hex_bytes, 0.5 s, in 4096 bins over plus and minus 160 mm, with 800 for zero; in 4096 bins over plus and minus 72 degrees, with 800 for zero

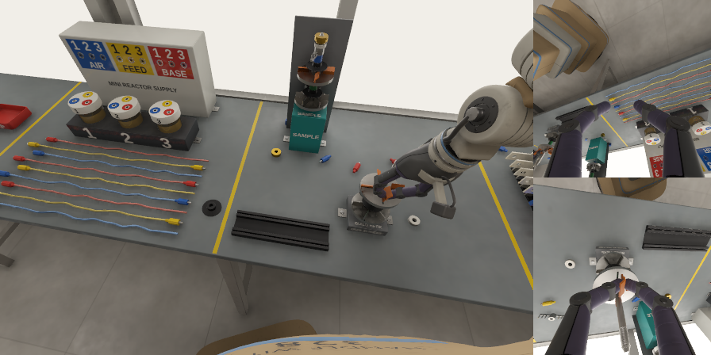R 236 415 283, -15 97 21, -98 -17 13, 0, tips 0 -5 144, 0 8 146. L -377 298 158, 13 97 22, -86 0 52, 33, tips 0 25 146, 0 -25 147. Base. Head -14 52. Camera 567, 0 79 61, 100 0 0

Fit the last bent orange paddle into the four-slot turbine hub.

7FE7EB8157FD7D5807FFF800800800800800800800800800800800800BB1800800800800800800800800800800800
